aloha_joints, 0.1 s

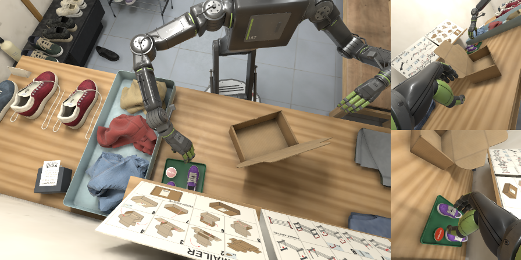R joints 77 71 -84 82 113 -47 -71, 543 -398 143, 32 -14 -94, 44 90 2, 50, tips 15 14 124, 21 79 125, 4 79 126, -12 80 121, -27 81 109. L joints 14 49 17 107 101 -86 -42, 420 313 232, 20 -36 -91, -45 79 -41, 49, tips 15 -15 124, 21 -79 125, 4 -79 125, -12 -80 121, -27 -81 109. Torso joints 432. Base. Camera 783 -350 1078, -34 2 -94, 10 99 -1
[0.251, 0.861, 0.291, 1.870, 1.757, -1.494, -0.730, 0.52, 0.015, -0.015, 0.124, 0.021, -0.079, 0.125, 0.004, -0.079, 0.125, -0.012, -0.080, 0.121, -0.027, -0.081, 0.109, 1.343, 1.239, -1.473, 1.433, 1.970, -0.819, -1.241, 0.53, 0.015, 0.014, 0.124, 0.021, 0.079, 0.125, 0.004, 0.079, 0.126, -0.012, 0.080, 0.121, -0.027, 0.081, 0.109, 0.432, 0.000, 0.000, 0.000]

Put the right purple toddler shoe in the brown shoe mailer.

[0.247, 0.858, 0.293, 1.881, 1.751, -1.486, -0.718, 0.51, 0.016, -0.015, 0.124, 0.021, -0.079, 0.125, 0.004, -0.079, 0.125, -0.012, -0.080, 0.122, -0.027, -0.081, 0.109, 1.340, 1.237, -1.472, 1.425, 1.976, -0.822, -1.249, 0.52, 0.015, 0.014, 0.124, 0.021, 0.080, 0.125, 0.004, 0.079, 0.125, -0.012, 0.079, 0.121, -0.027, 0.081, 0.109, 0.432, 0.010, -0.033, 0.086]
